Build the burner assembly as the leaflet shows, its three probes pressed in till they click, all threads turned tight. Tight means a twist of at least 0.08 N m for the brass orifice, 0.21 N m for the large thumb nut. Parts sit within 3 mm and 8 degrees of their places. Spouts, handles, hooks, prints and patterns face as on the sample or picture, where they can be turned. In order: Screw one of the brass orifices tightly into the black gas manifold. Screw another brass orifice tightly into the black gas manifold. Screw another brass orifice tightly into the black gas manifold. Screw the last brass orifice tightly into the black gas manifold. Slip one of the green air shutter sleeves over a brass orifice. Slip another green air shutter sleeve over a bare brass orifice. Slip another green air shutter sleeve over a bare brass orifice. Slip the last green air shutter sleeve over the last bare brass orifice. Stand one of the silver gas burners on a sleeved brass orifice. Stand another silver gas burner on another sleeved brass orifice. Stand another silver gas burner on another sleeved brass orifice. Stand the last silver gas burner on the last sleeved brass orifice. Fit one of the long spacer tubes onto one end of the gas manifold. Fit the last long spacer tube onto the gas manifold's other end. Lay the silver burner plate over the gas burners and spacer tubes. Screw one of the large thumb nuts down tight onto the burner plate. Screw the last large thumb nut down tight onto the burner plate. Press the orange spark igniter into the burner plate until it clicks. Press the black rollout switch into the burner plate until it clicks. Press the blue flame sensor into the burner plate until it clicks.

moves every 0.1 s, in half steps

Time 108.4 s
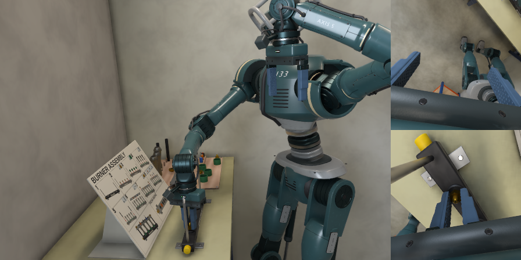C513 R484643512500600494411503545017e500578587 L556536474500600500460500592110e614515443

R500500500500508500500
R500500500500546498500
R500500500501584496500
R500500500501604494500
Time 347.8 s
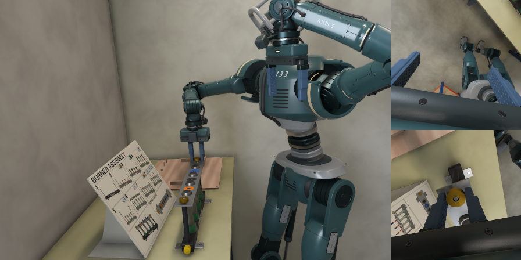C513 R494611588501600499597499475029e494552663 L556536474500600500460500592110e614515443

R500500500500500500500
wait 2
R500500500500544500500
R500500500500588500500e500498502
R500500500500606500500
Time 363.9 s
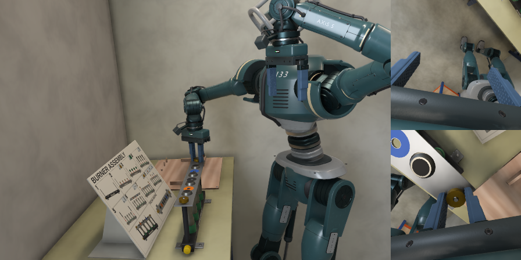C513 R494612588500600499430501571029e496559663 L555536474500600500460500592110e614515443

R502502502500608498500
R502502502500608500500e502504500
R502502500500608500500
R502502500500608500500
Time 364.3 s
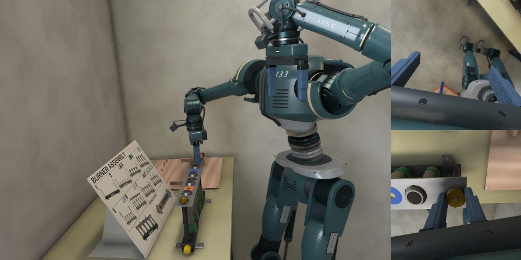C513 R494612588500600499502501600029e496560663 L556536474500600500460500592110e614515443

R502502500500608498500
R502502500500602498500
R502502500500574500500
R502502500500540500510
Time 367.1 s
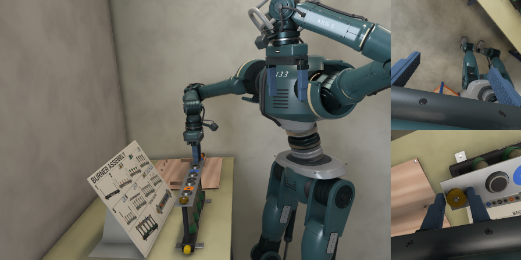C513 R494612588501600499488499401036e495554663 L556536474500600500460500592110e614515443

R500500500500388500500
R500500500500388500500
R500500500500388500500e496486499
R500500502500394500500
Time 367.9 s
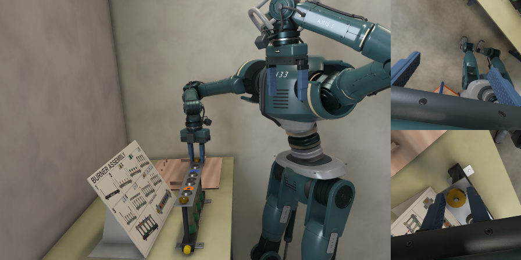C513 R494612588501600499588498453036e494552663 L556536474500600500460500592110e614515443

R500500500
R500500500500500500464
hold
hold
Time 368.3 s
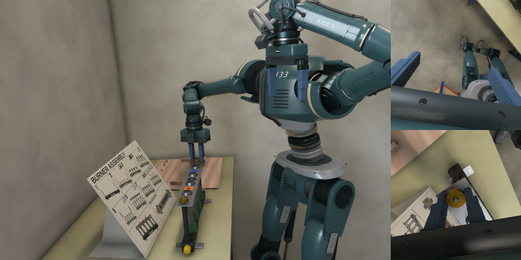C513 R494612588501600499589498454028e494552663 L556536474500600500460500592110e614515443

hold
hold
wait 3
R500500500500544500500
R500500500500590500500
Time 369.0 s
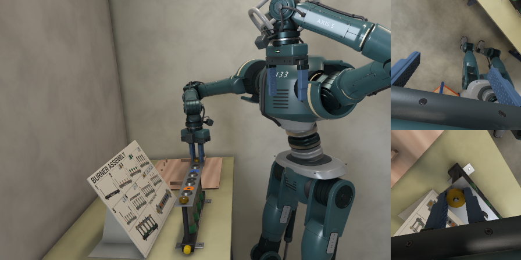C513 R494612588501600499576498436027e494552663 L556536474500600500460500592110e614515443

R500500500500608500500
R500500500500610500500
R500500500500610500500
R500500500500610498500e500502498
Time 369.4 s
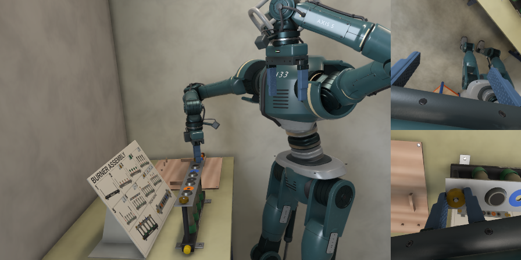C513 R494612588501600499507498400027e495554663 L556536474500600500460500592110e614515443

R498500500500610498500
R500500502500610500500
R500500502500610500500
R500500502500610500500
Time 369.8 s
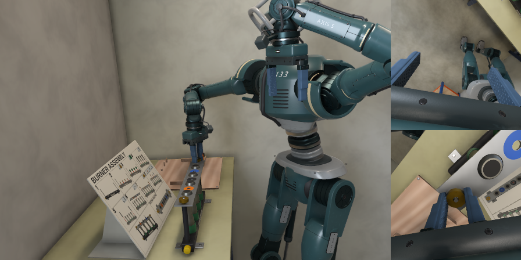C513 R494612588501600498432499426027e495555663 L556536474500600500460500592110e614515443

R500500502500610500500
R500500502500610498500e500502498
R500500502500610498500
R500500502500610498500
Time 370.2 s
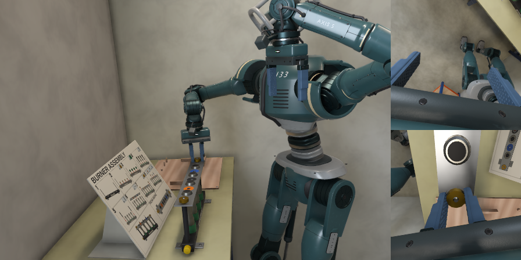C513 R494612588500600498400500498027e495556663 L556536474500600500460500592110e614515443

R500500502500610498500
R502500502500608498500
R502500502500608498500
R502500502500610498500
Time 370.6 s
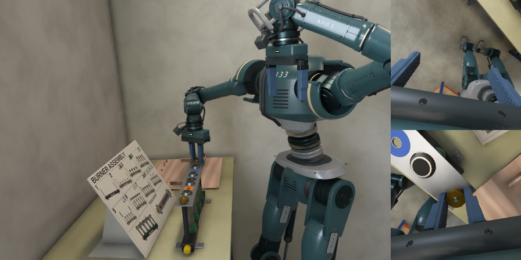C513 R494612588500600498429501570027e496559663 L555536474500600500460500592110e614515443

R502500502500610498500e500504498
R502500502500610498500
R502500502500610498500
R502502500500610498500
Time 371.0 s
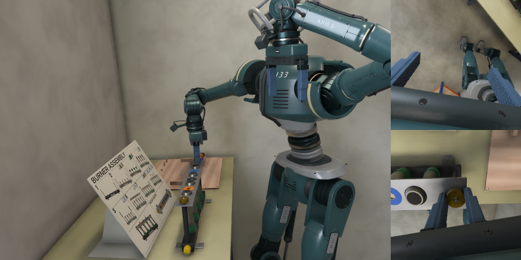C513 R494612588500600499502501600027e496560663 L556536474500600500460500592110e614515443

R502502500500610498500
R502502500498604498500
R502502500498576498500e502500500
R502500500500544498500
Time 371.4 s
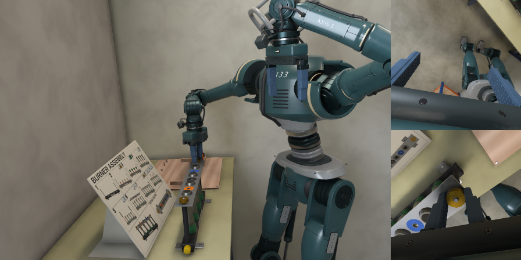C513 R494612588500600499560501580027e497562663 L556536474500600500461500592110e614515443

hold
R502502500500510500500
R502502500500506500500
hold
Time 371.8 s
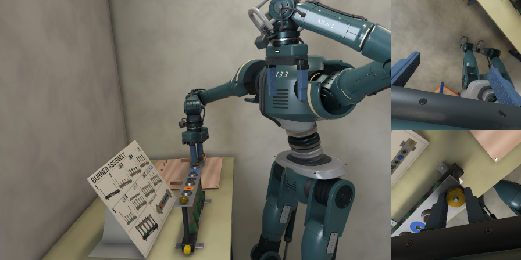C513 R494612588500600499563501577027e497562663 L556536474500600500460500592110e614515443

R502500500500504500510
hold
hold
R498500500
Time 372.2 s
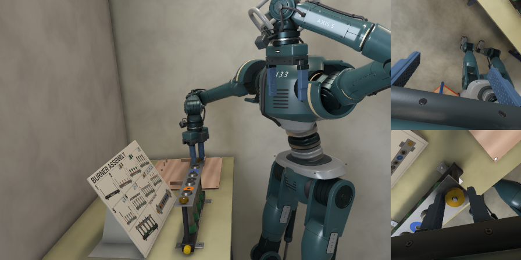C513 R494612588500600499565500576037e497562663 L556536474500600500460500592110e614515443

hold
hold
R500500500
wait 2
R500484502
R501470506500500500496
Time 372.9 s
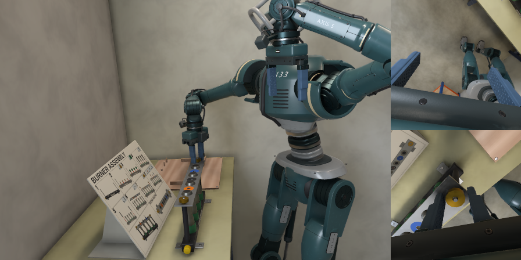C513 R494611588500600499565501576037e497561663 L556536474500600500460500592110e614515443

R502466527
R501476553
R501494580500502500500
R503512599500504500500
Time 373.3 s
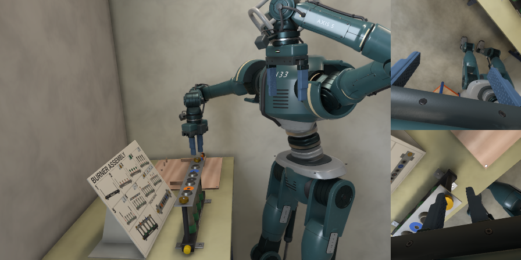C513 R494606599500600499565501576033e503556673 L556536474500600500460500592110e614515443

R503522607
R503524607502504500500
R505524608
R505524608500504500500
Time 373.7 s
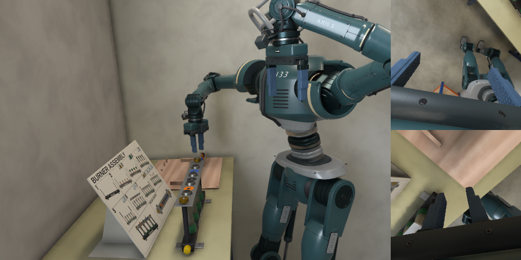C513 R495611621500600500567501574033e522543690 L556536474500600500460500592110e614515443

R503524607
R503524607500504500500
R503524607e572450516
R504524605502504498500e561456511
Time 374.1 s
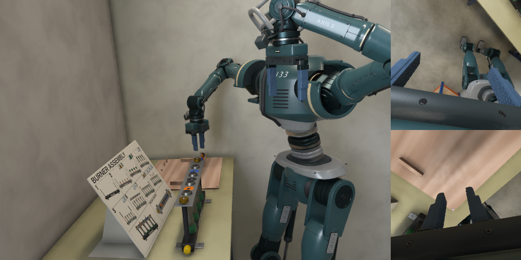C513 R496616644500600499569501572033e540529696 L556536474500600500460500592110e614515443

R504524605e550460505
R506526606502502500500e541464501
R504524605500504500500e535474499
R506524606500504500500e529484500
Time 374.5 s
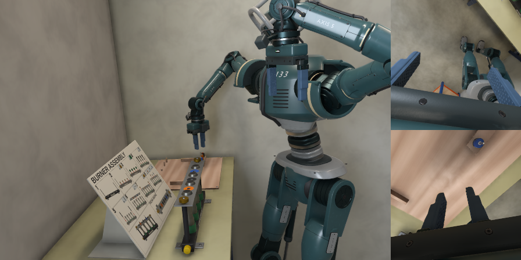C513 R497621667499600500571501570033e549522696 L556536474500600500460500592110e614515443

R504524605e522490501
R504524605500502500500
R503524597500504500500
R504522585
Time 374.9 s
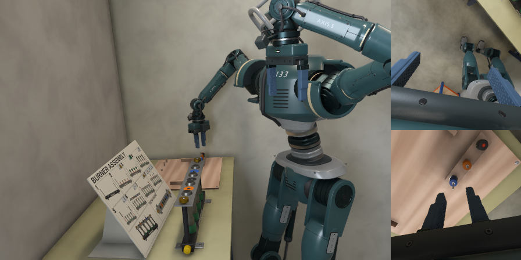C513 R497627689499600499573501568033e552521697 L556536474500600500460500592110e614515443

R502524556
R501524525
R499516506
hold
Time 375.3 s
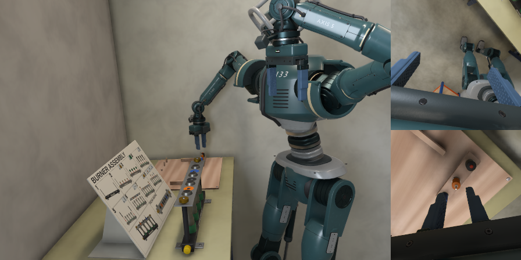C513 R498631697499600499573501568033e550523697 L556536474500600500460500592110e614515443

hold
hold
R502516500
R502534500500502500500
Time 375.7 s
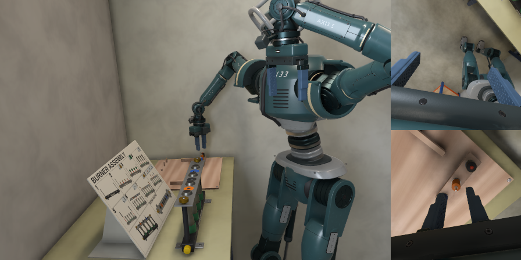C513 R498633697499600500573501568033e549523697 L556536474500600500460500592110e614515443

R502548500
R500554500
R500548500
R500534498
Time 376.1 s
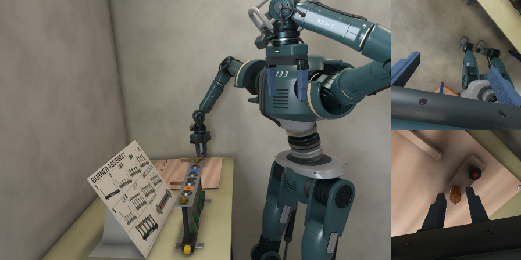C513 R498644697499600500574501568033e543528697 L555536474500600500460500592110e614515443

R500520498
R500510500
hold
hold
R500500500500500500467
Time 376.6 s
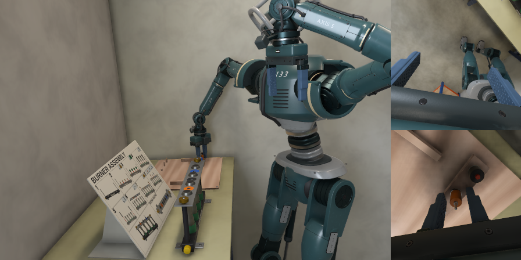C513 R498646697499600500574501568033e541530697 L556536474500600500460500592110e614515443

hold
hold
hold
hold
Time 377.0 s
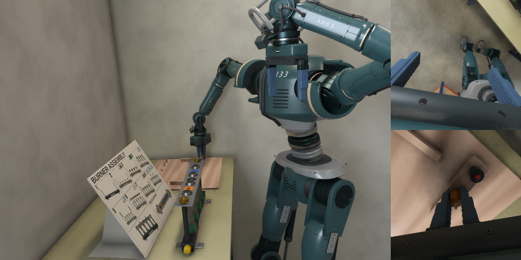C513 R498646697499600500574501568016e541530697 L556536474500600500460500592110e614515443

hold
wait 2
R500484500
R500462498e528486504
R500434490
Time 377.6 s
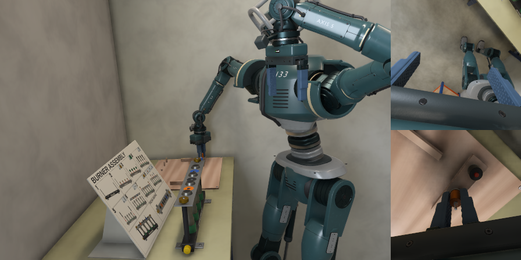C513 R498642697499600500574501568016e544528697 L555536474500600500460500592110e614515443

R499414475
R497416450500498500500
R494430425
R492448406500496500500
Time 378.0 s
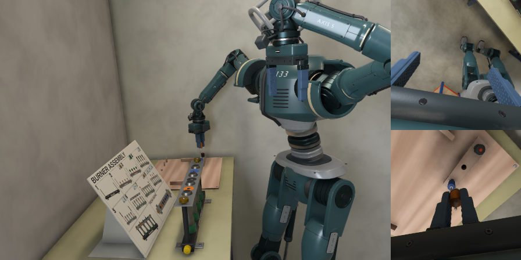C513 R497625686498600500573501568016e552520696 L556536474500600500460500592110e614515443

R493462398
R492470394500498500500
R491474392500498500500e475524503
R491474392498496500500
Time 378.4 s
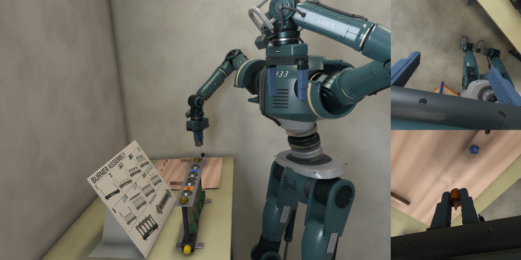C513 R496618664499600500572501570016e549521696 L556536474500600500460500592110e614515443

R491474392498496500500
R491474392
R491474392500498500500
R490474394500496500500
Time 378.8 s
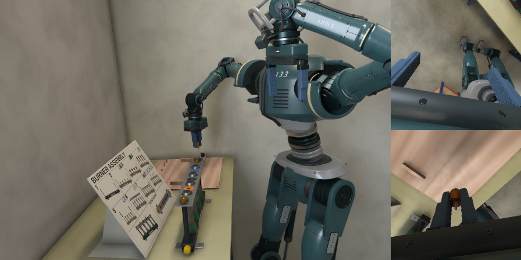C513 R494612641499600500570501572016e537530696 L556536474500600500460500592110e614515443

R491474392
R493474392498498500500
R493474392498498500500
R493476392500496500500
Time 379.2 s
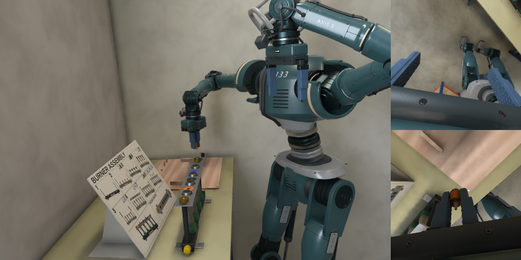C513 R492606618499600500568501573016e519546688 L556536474500600500460500592110e614515443

R493476390500496500500e403562418
R493478390
R493480390500496500500
R493486390
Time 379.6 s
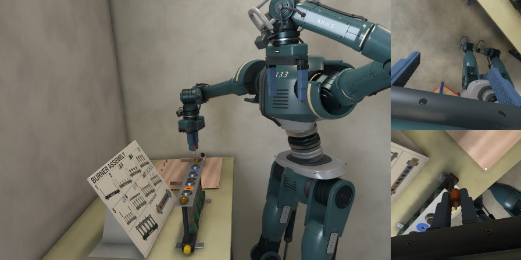C513 R491602598500600500567500575016e499558668 L556536474500600500460500592110e614515443

R494488388498496500500
R494492388498496500500e446500392
R493496390e454488390
R494498388500496500500e463484396
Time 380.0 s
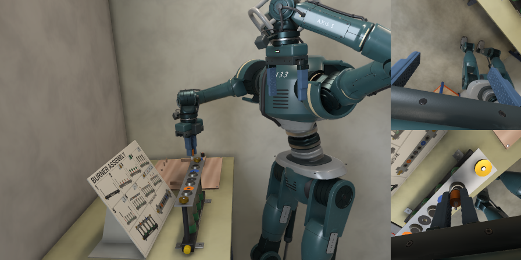C513 R489600571500600500565500576016e487559644 L556536474500600500460500592110e614515443

R493500390498496500500e473482396
R493498390498496502500e482482394
R493500390
R494500388498496500500
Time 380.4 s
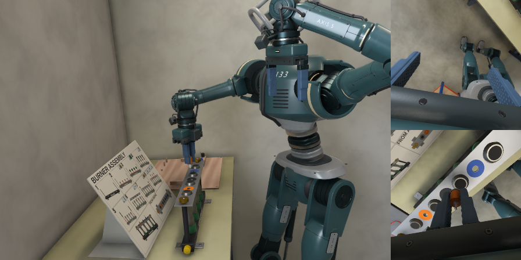C513 R487600547500600500563500578016e483556621 L556536474500600500460500592110e614515443

R493500390498496500500
R493500398
R495502411498498500500
R496510442498498500500
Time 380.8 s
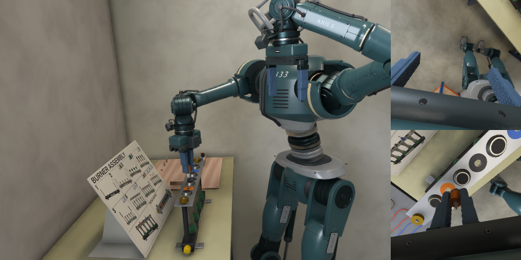C513 R486600526501600500561500579016e486554600 L556536474500600500460500592110e614515443

R495514474
R497512493
R498506498
hold
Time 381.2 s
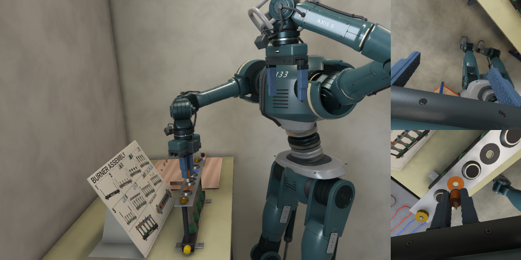C513 R485602522500600499561501579016e487555597 L556536474500600500461500592110e614515443

R500502500
hold
hold
R500510500
R500522500
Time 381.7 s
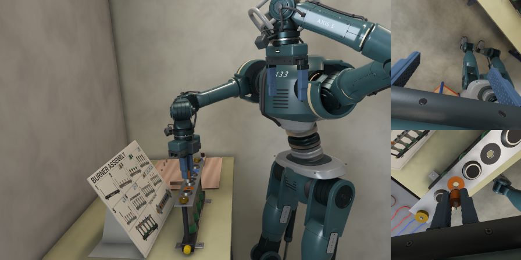C513 R485603522500600499561501580016e487556597 L556536474500600500460500592110e614515443

R500530500
R500530500
R500526500
R500520500
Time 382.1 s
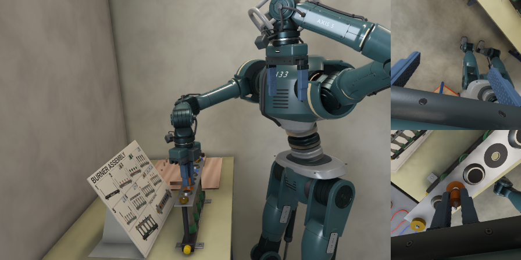C513 R485609522500600499561500580016e487558597 L556536474500600500460500592110e614515443

R500510500
hold
hold
R500510500
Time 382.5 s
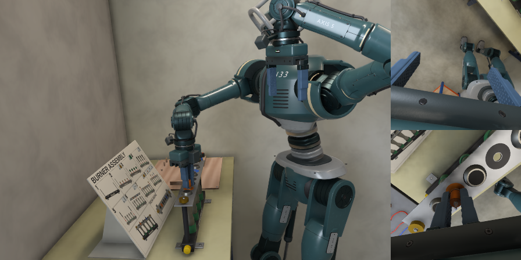C513 R485611522500600499561501580016e488559597 L556536474500600500460500592110e614515443

R500522500
R500526500
R500534500
R500536500
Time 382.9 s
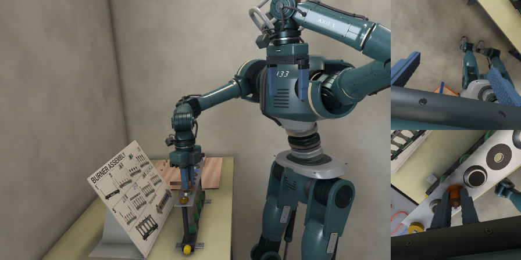C513 R485612522500600499561501579016e488560597 L556536475499600499461500592110e614515443

R500534500
R500520500
R500508500
R500506500
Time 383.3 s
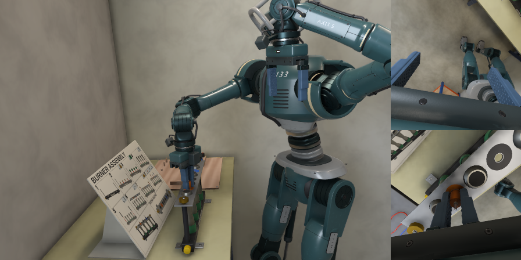C513 R485612522500600499561501580016e488560597 L556536474500600500460500592110e614515443

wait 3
R500502500
R500498500
hold
hold
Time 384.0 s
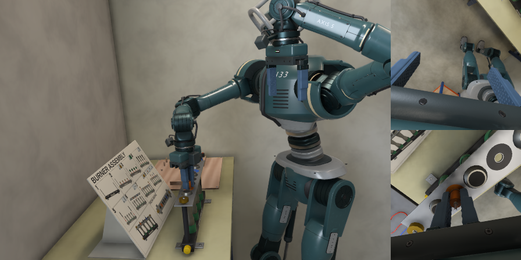C513 R485612522500600499561501580016e488560597 L555536474500600500460500592110e614515443

R500498500500498500513
hold
hold
hold
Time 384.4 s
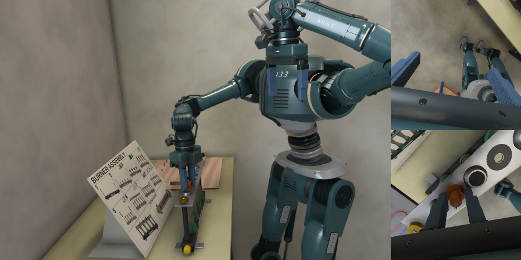C513 R485611522500600499560501580029e488559597 L556536474500600500460500592110e614515443

hold
hold
R500484500
R500466502
R500446508
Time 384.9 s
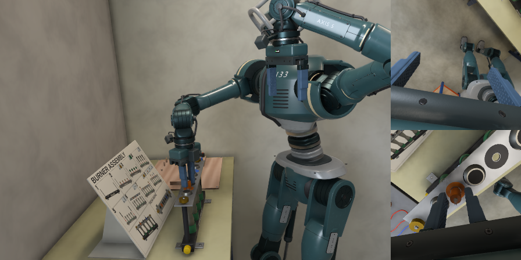C513 R485608522500600499560501580029e487558597 L556536474500600500460500592110e614515443

R501438523500500500505
R503456550500498500500
R504484577500496500500
R505502597500496500500
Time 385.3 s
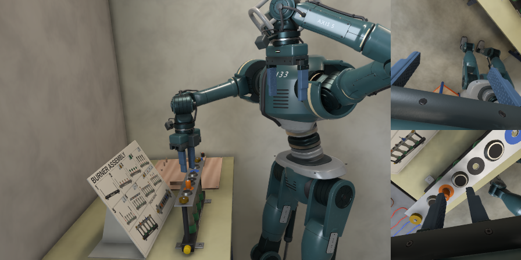C513 R486599532500600499559501581034e484555607 L556536474500600500460500592110e614515443

R507508608502494500500
R509512610502494498500
R507512610500494498500
R507512610500494500500
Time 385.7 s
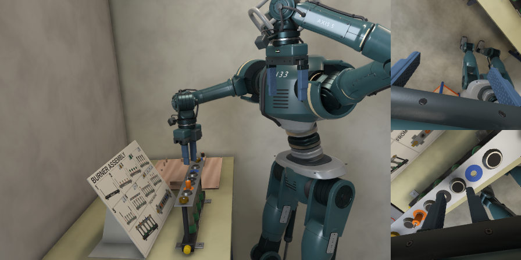C513 R488601555500600499555501583034e483557630 L556536474500600500460500592110e614515443

R507512610502494500500
R507512610502494498500
R507512610502494498500
R509514610500494500500
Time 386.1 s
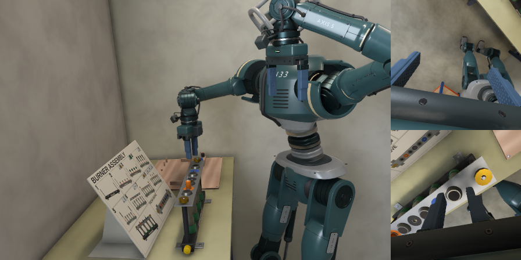C513 R489603579500600499552501586034e490556653 L556536474500600500460500592110e614515443

R508516612500494500500
R507518610502494500500
R507518610502494500500
R507520610502494498500
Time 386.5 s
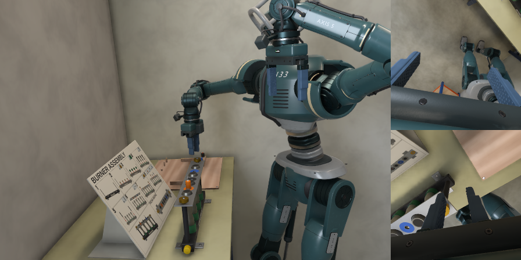C513 R491607602499600499548501588034e505551676 L556536474500600500460500592110e614515443

R507524610500494498500
R507526608500494500500
R509526608502494500500
R509526608502494500500
